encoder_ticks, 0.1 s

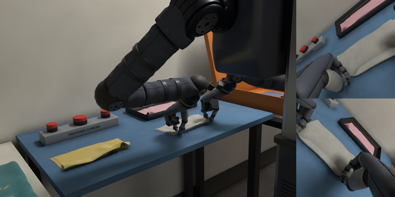R joints -2 32 -42 127 2 -71 35, 365 -106 16, 0 0 -100, 95 32 0, 0, tips 16 40 123, 17 55 124, 7 44 64, -10 41 57, -21 40 52. L joints 40 33 -96 126 1 -99 105, 339 82 14, 0 -1 -100, -98 -20 0, 0, tips 15 -39 123, 17 -54 124, 7 -45 64, -10 -41 57, -21 -41 52. Torso joints 752. Base. Camera -507 734 441, 82 -51 -26, -54 -84 -6
2023,2415,1575,3494,2069,1243,2443,0,16,40,123,17,55,124,7,44,64,-10,41,57,-21,40,52,2508,2420,951,3478,2062,918,3240,0,15,-39,123,17,-54,124,7,-45,64,-10,-41,57,-21,-41,52,752,0,0,2048

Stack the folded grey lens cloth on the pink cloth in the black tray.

2024,2415,1576,3494,2070,1242,2443,0,17,52,118,18,45,119,7,45,63,-11,42,56,-21,41,51,2508,2421,951,3478,2064,918,3239,0,17,-52,119,18,-43,119,7,-45,63,-10,-41,56,-21,-41,52,752,0,0,2048
